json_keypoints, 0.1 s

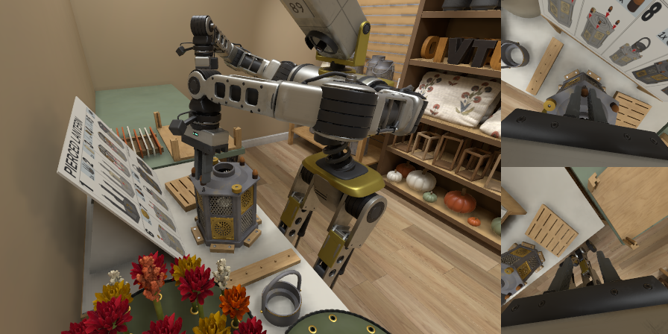R 307 -349 313, 0 0 -100, -48 -88 0, 45. L 481 50 217, 14 5 -99, 30 -95 0, 14. Base. Camera 654 588 546, -43 -76 -48, -87 49 0
{"right": {"points": [307.2, -349.9, 433.5, 323.0, -320.7, 313.6, 291.6, -377.9, 313.3]}, "left": {"points": [464.1, 44.5, 335.8, 486.0, 34.1, 217.1, 475.7, 66.4, 217.2]}, "base": [0.0, 0.0, 0.000]}

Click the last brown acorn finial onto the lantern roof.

{"left": {"points": [464.1, 44.5, 331.8, 483.9, 40.7, 213.1, 477.8, 59.8, 213.2]}}
